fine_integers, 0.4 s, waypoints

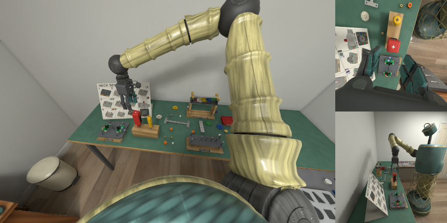R 690 -44 292, 0 0 -100, -78 63 0, 60. Base. Head -24 44. Camera 125 -35 725, 66 -30 -69, -41 -91 0
69047,-4378,29219,13483,-28364,-76,5993,0,0,0,-4258,7657

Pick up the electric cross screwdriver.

67775,-6031,26893,15071,-27507,-72,5996,-3,2,-4,-4251,7658
